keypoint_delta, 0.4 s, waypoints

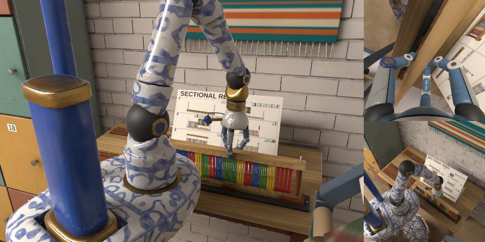R 152 515 931, -5 100 -5, 38 7 92, 18, tips 0 -26 147, 7 11 141, -6 11 141. Base. Camera 664, -1 39 92, 100 3 0

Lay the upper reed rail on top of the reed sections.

R500504499506502516494499488t500516494i497494497m502492497
